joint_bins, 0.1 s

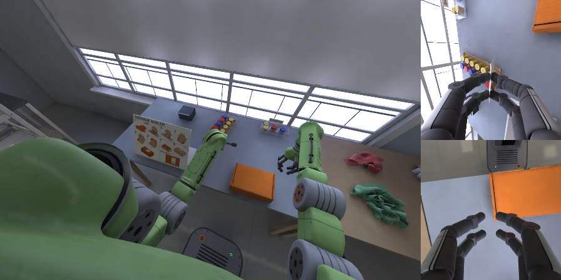R joints 0 27 47 17 47 -130 -42, 582 -194 975, -21 0 -98, 0 100 0, 18, tips 18 -17 147, 18 16 146, -18 17 146, -18 -17 146. L joints -6 -33 77 58 14 -77 33, 591 179 1009, 61 7 -79, -78 -6 -62, 0, tips 19 5 145, 18 -7 145, -18 -8 145, -18 4 145. Torso joints 826. Base. Camera 100 31 1666, 56 26 -79, 41 -91 0

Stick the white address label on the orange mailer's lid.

128 127 129 128 128 128 128 37 128 128 128 128 128 128 128 128 128 128 128 128 127 127 128 129 127 128 129 1 128 128 128 128 128 128 128 128 128 128 128 128 128 128 128 128
